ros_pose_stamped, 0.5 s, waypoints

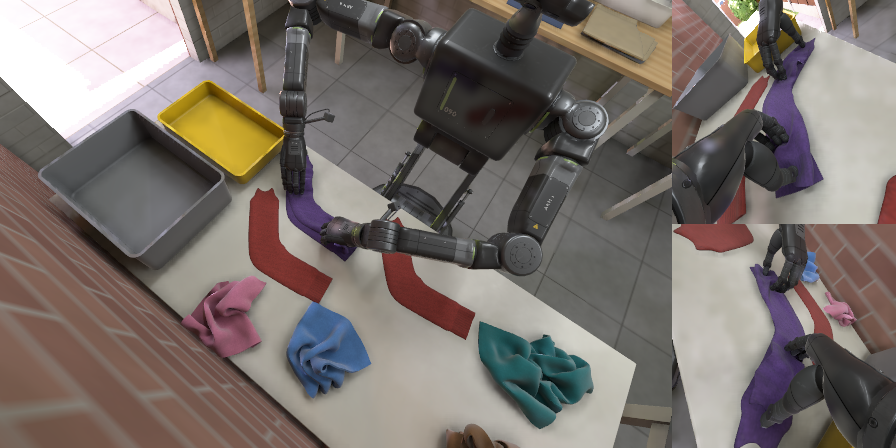R 371 -332 17, 1 1 -100, 79 61 2, 96, tips 15 -13 123, 21 106 124, 4 107 125, -13 107 122, -28 105 102. L 467 -103 18, 0 -3 -100, -5 100 -3, 41, tips 14 -18 124, 21 -72 125, 5 -75 125, -12 -71 122, -28 -73 110. Base. Camera 804 53 892, -38 -20 -90, -59 80 7
right_pose: {position: {x: 0.3708, y: -0.3316, z: 0.0166}, orientation: {x: 0.440, y: 0.898, z: 0.009, w: 0.001}}
right_gripper: {position: 0.0960}
right_thumb: {thumb_x: 0.0149, thumb_y: -0.0127, thumb_z: 0.1228}
right_index: {index_x: 0.0210, index_y: 0.1056, index_z: 0.1239}
right_middle: {middle_x: 0.0039, middle_y: 0.1066, middle_z: 0.1254}
right_ring: {ring_x: -0.0129, ring_y: 0.1068, ring_z: 0.1219}
right_little: {little_x: -0.0283, little_y: 0.1046, little_z: 0.1021}
left_pose: {position: {x: 0.4666, y: -0.1027, z: 0.0179}, orientation: {x: 0.025, y: -1.000, z: 0.013, w: 0.001}}
left_gripper: {position: 0.0409}
left_thumb: {thumb_x: 0.0141, thumb_y: -0.0177, thumb_z: 0.1237}
left_index: {index_x: 0.0210, index_y: -0.0720, index_z: 0.1246}
left_middle: {middle_x: 0.0047, middle_y: -0.0752, middle_z: 0.1247}
left_ring: {ring_x: -0.0124, ring_y: -0.0709, ring_z: 0.1216}
left_little: {little_x: -0.0280, little_y: -0.0729, little_z: 0.1096}
base: {forward: 0.0000, left: 0.0000, turn_left: 0.000}

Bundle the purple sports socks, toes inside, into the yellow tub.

right_pose: {position: {x: 0.3708, y: -0.3318, z: 0.0161}, orientation: {x: 0.440, y: 0.898, z: 0.008, w: 0.001}}
right_thumb: {thumb_x: 0.0149, thumb_y: -0.0127, thumb_z: 0.1233}
right_middle: {middle_x: 0.0039, middle_y: 0.1060, middle_z: 0.1254}
right_ring: {ring_x: -0.0128, ring_y: 0.1059, ring_z: 0.1219}
right_little: {little_x: -0.0282, little_y: 0.1048, little_z: 0.1022}
left_pose: {position: {x: 0.4659, y: -0.0957, z: 0.0167}, orientation: {x: 0.025, y: -1.000, z: 0.013, w: 0.001}}
left_gripper: {position: 0.0485}
left_thumb: {thumb_x: 0.0148, thumb_y: -0.0142, thumb_z: 0.1246}
left_index: {index_x: 0.0210, index_y: -0.0772, index_z: 0.1252}
left_middle: {middle_x: 0.0045, middle_y: -0.0792, middle_z: 0.1256}
left_ring: {ring_x: -0.0124, ring_y: -0.0765, ring_z: 0.1217}
left_little: {little_x: -0.0274, little_y: -0.0792, little_z: 0.1096}
base: {forward: 0.0001, left: 0.0000, turn_left: 0.000}
